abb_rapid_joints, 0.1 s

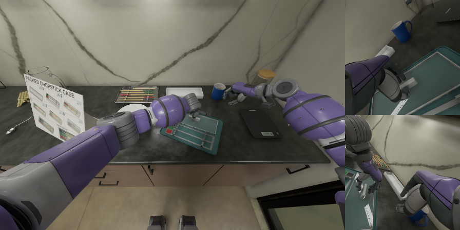R joints 41 53 -25 86 90 -50 -38, 541 -283 339, 26 22 -94, 72 60 34, 12, tips 15 28 124, 16 65 125, 6 43 75, -10 40 66. L joints 68 -2 -79 58 31 -54 46, 539 -132 206, 0 0 -100, -92 39 0, 27, tips 15 -25 124, 21 -68 125, 4 -68 125, -12 -69 122. Torso joints 530. Base. Head 0 49. Camera 93 0 732, 66 0 -75, 0 -100 0
T_ROB_R: MoveAbsJ [40.9,53.0,-24.7,86.3,89.6,-49.6,-38.0], vmax, fine, tool0;
T_ROB_R: g_MoveTo 11.6;
T_ROB_R: Set_thumb [15.0,27.9,124.4];
T_ROB_R: Set_index [15.5,65.4,125.3];
T_ROB_R: Set_middle [6.2,43.5,74.5];
T_ROB_R: Set_ring [-10.1,40.4,66.3];
T_ROB_L: MoveAbsJ [67.9,-2.0,-79.1,57.9,30.9,-54.1,46.2], vmax, fine, tool0;
T_ROB_L: g_MoveTo 27.4;
T_ROB_L: Set_thumb [15.2,-25.4,124.1];
T_ROB_L: Set_index [20.9,-67.8,125.0];
T_ROB_L: Set_middle [4.1,-67.7,125.4];
T_ROB_L: Set_ring [-12.4,-68.8,121.6];
Set_torso [530.1];
Set_base [0.0,0.0,0.0];
Set_head [0.1,48.7];

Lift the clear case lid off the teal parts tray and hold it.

T_ROB_R: MoveAbsJ [40.9,53.0,-24.7,86.4,89.6,-49.6,-37.9], vmax, fine, tool0;
T_ROB_R: g_MoveTo 12.0;
T_ROB_R: Set_thumb [15.0,27.6,124.8];
T_ROB_R: Set_index [15.4,65.9,125.4];
T_ROB_R: Set_middle [6.1,43.5,74.4];
T_ROB_R: Set_ring [-10.1,40.5,65.4];
T_ROB_L: MoveAbsJ [68.0,-2.1,-79.5,57.5,31.1,-53.6,46.4], vmax, fine, tool0;
T_ROB_L: Set_thumb [15.3,-25.6,124.6];
T_ROB_L: Set_index [20.9,-68.0,125.1];
T_ROB_L: Set_middle [4.1,-67.3,124.9];
T_ROB_L: Set_ring [-12.4,-68.7,121.7];
